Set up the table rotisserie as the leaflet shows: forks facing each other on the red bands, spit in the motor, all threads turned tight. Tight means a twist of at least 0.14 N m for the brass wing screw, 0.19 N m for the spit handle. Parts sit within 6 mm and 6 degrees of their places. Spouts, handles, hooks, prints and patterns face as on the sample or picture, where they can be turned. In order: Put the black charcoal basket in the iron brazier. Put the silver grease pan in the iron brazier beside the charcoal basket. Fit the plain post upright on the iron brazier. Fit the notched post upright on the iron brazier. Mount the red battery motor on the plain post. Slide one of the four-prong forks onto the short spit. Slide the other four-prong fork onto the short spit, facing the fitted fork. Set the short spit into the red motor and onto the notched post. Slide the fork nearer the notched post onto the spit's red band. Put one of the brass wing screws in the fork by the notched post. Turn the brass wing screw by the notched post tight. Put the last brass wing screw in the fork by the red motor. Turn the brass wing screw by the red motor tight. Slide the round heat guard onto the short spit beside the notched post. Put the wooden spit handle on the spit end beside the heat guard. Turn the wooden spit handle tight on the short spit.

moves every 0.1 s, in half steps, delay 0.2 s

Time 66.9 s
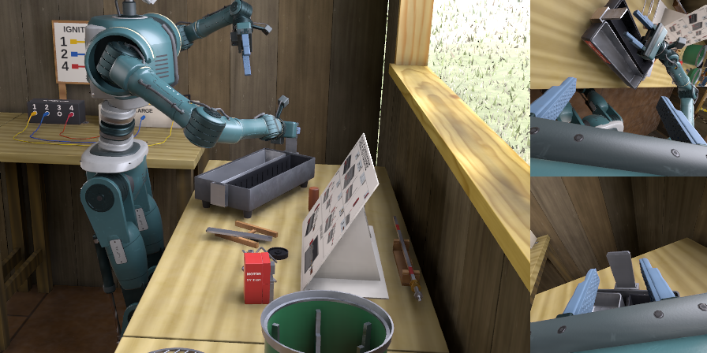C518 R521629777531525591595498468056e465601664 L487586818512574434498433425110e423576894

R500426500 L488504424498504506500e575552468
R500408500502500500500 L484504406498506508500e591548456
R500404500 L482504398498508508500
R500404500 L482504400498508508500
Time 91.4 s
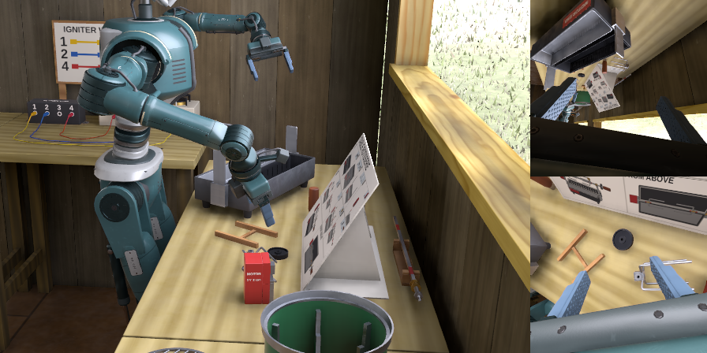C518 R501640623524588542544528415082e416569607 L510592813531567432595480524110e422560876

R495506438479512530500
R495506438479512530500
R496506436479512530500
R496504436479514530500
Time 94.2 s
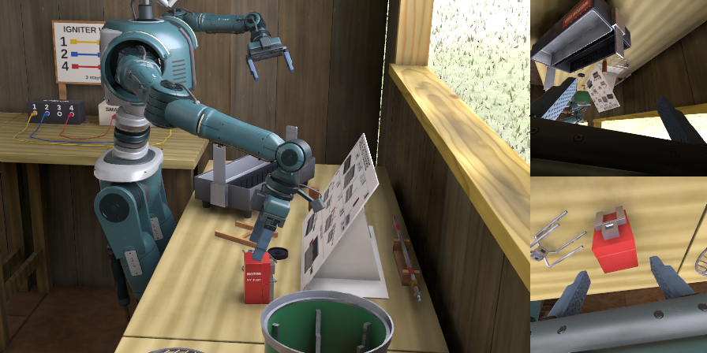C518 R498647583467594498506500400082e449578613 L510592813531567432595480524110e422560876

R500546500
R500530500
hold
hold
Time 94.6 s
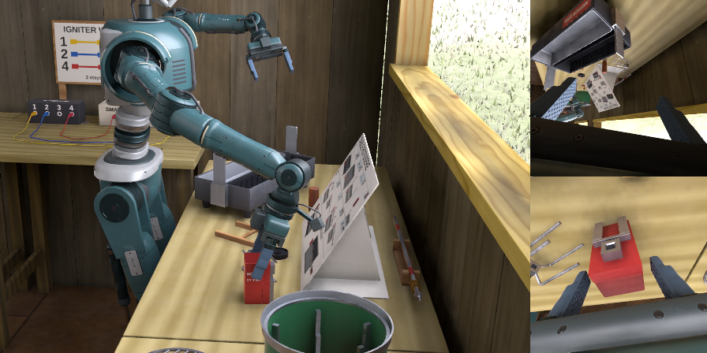C518 R498657583467594498506500400082e452582615 L510592813531567432595480524110e422560876

hold
hold
R500500498500500500460
R500500498500500500460
R500500500500500500460
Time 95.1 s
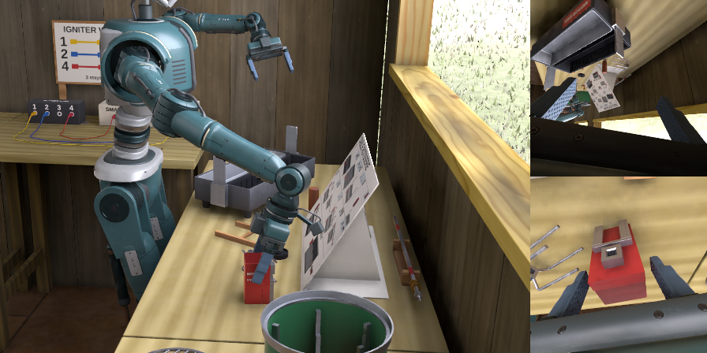C518 R498658583467594498506500400082e453583615 L510592813531567432595480524110e422560876

R500500502500500500460
R500500500500500500460
R500500500500500500460
R500500500500500500490
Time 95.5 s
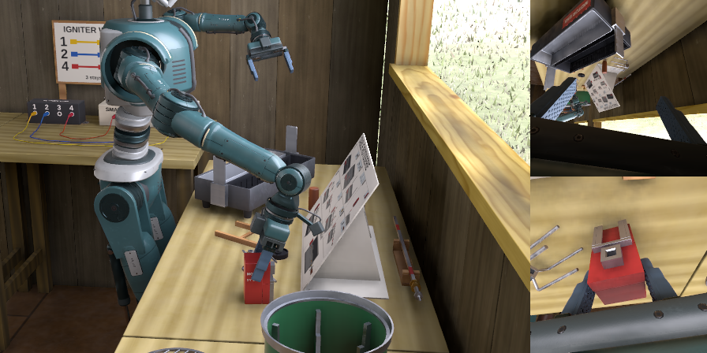C518 R498658583467594498506500400059e453583615 L510592813531567432595480524110e422560876

R500500500500500500490
R500500500500500500490
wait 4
R500482500
R500464502500498500500
R502442514500488500500
R505428530500476500500
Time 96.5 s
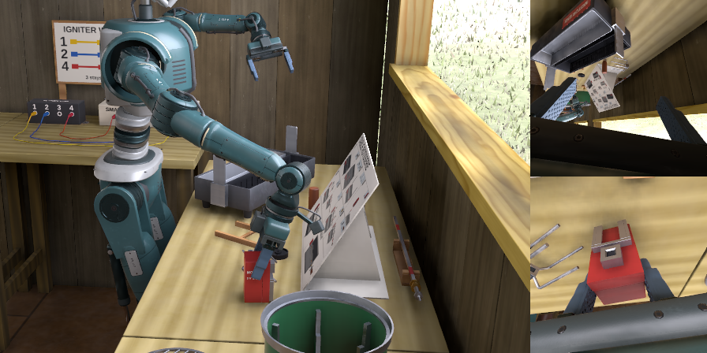C518 R498656583467594498506500400055e452582615 L510593812531567432595480524110e422560876

R507428542500468500500
R507436546500464500500
R507442546500462500500
R509444546502462500500
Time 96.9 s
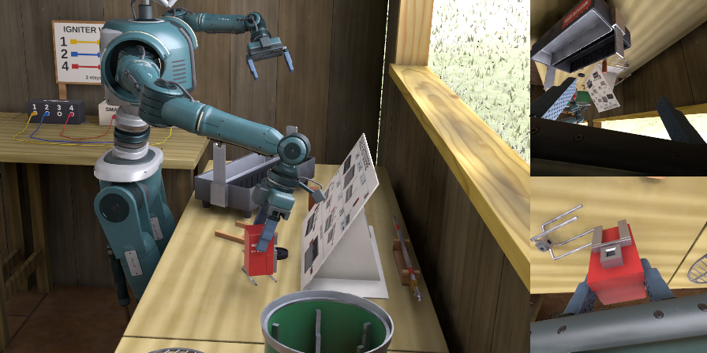C518 R499643589468594492524500403055e446576612 L510592813531567432595480524110e422560876

R509444548502462502500
R509444548500464502500
R509442546500464500500
R509442546500462500500
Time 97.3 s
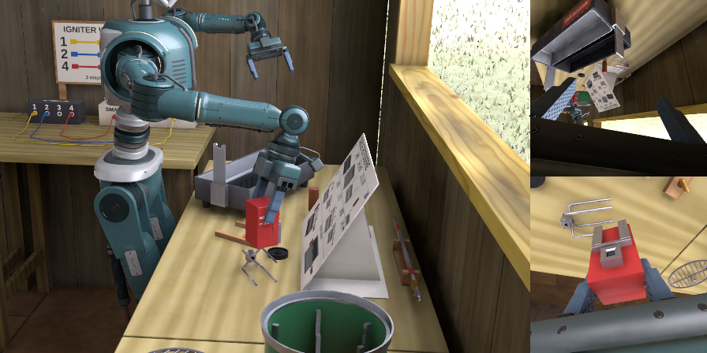C518 R501631599471594483551500414055e442573610 L510592812531567432595480524110e422560876

R509444548500462500500
R509446548500464500500
R509446550502464500500
R509450552502462500500
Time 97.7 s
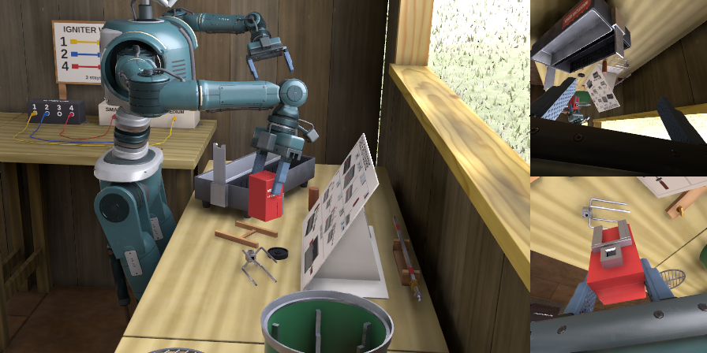C518 R502621608476594476570499428055e441571610 L510592812531567432595480524110e422560876

R511456554500462500500
R511462556500462500500e516484506
R511468558500464500500
R511474562500464500500
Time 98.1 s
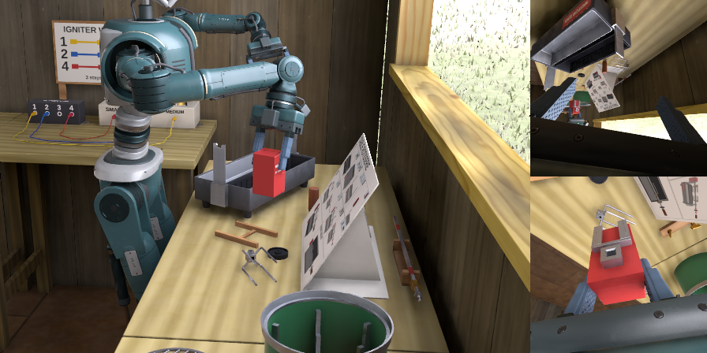C518 R504610620485594470588499453055e442569610 L510592812531567432595480524110e422560876

R510480566500462502500
R512484568500462500500
R512490570500464500500
R512496572500464500500
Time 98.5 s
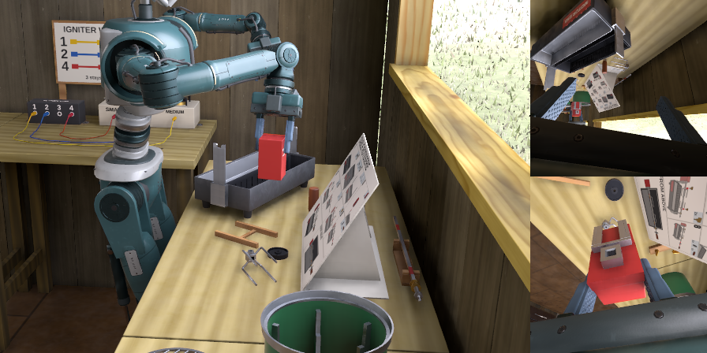C518 R506606633493594467598500480055e447566612 L510593812531567432595480524110e422560876

R512498572500462500500e532484515
R512498574500462500500e536478519
R512496574500462500500e538480521
R512498574500462500500e537478523
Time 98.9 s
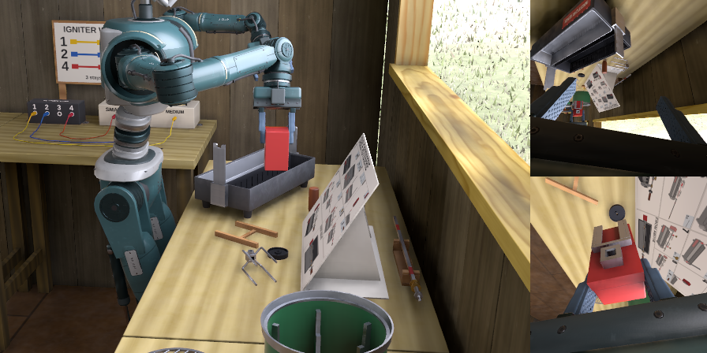C518 R509605648503594466600499507055e453565615 L510592812531567432595480524110e422560876

R512498572500464500500e537478525
R512496574500462500500e539486527
R512496576502462500500e541490531
R512498576502462500500e541492533
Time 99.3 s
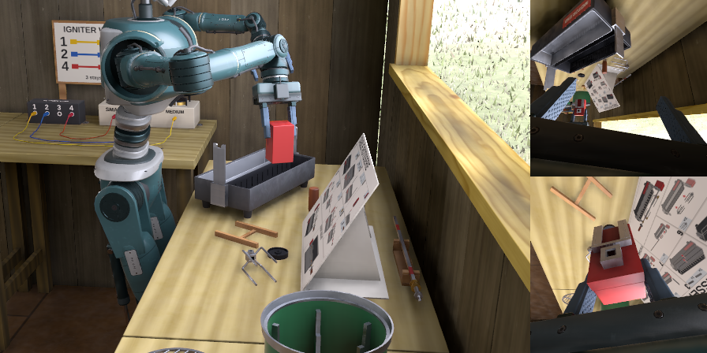C518 R512605664512594467594500534055e461560619 L510593813531567432595480524110e422560876

R512498574500464500500e541490535
R510496574500464500500
R510496576500462500500
R510498576500462500500
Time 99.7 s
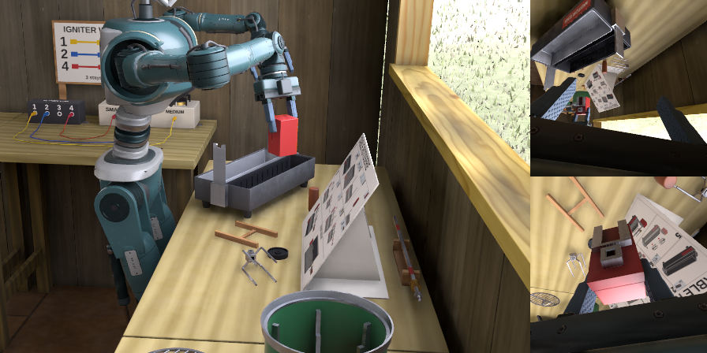C518 R514605680520594472581500558055e470559626 L510593813531567432595480524110e422560876

R512498574500462500500
R512496576500462500500
R510496576500462500500
R510498576500464500500
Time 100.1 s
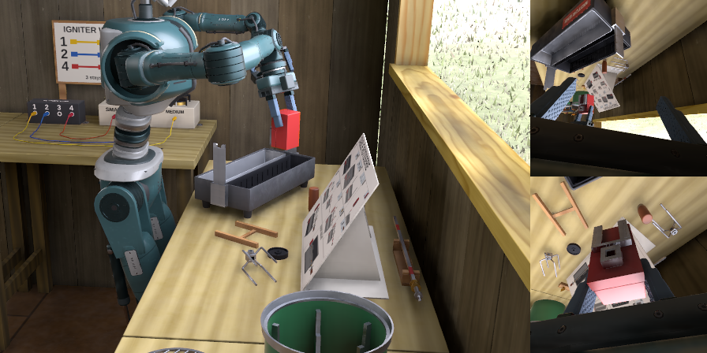C518 R517605696527594478562500579055e479558635 L510592813531567432595480524110e422560876

R510498574500464500500
R510496576502462500500
R510496576502462500500
R508496576500462498500
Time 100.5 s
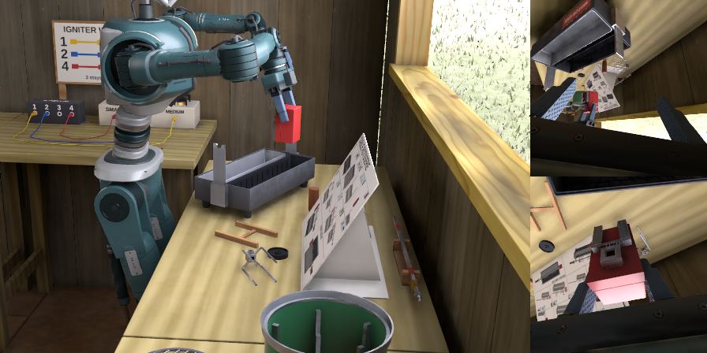C518 R519605712531594486538501592055e486557645 L510593813531567432595480524110e422560876

R508498576500462498500
R508498576500462500500
R508498574500462500500
R508498576500462500500
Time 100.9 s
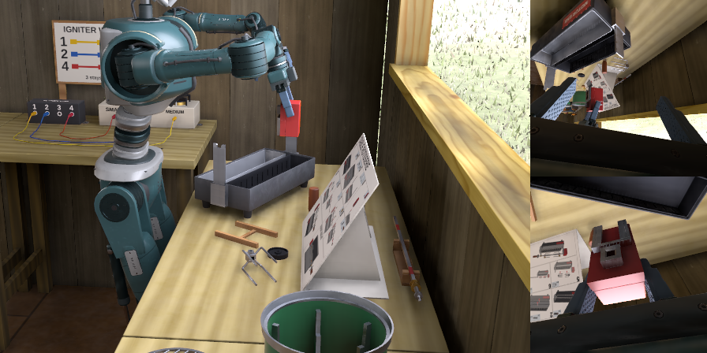C518 R521605726534594495514501599055e491557655 L510593813531567432595480524110e422560876

R508498576502464500500
R508500576500464500500
R508500576500462500500
R506502576500462500500
